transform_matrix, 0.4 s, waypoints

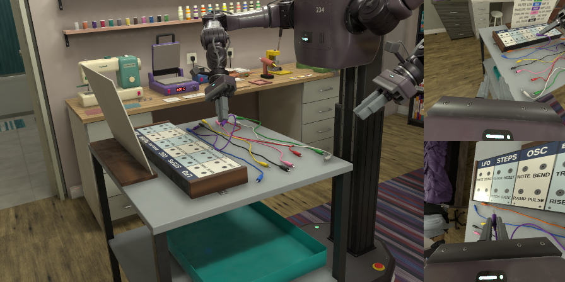R 566 79 136, 26 56 -79, 23 -83 -51, 10. L 380 453 197, 68 -36 -63, -45 -89 3, 20. Base. Camera 1155 1142 491, -43 -84 -33, -88 48 -6
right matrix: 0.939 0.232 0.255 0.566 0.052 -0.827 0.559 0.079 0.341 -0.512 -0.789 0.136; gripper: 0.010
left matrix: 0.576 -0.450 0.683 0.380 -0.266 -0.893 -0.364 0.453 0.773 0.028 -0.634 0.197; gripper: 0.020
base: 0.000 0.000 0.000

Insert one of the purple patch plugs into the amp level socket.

right matrix: 0.727 -0.558 0.400 0.556 -0.686 -0.592 0.422 -0.030 0.002 -0.581 -0.814 0.139; gripper: 0.000
left matrix: 0.580 -0.451 0.678 0.380 -0.268 -0.892 -0.364 0.454 0.769 0.029 -0.639 0.197
base: 0.000 -0.001 0.000
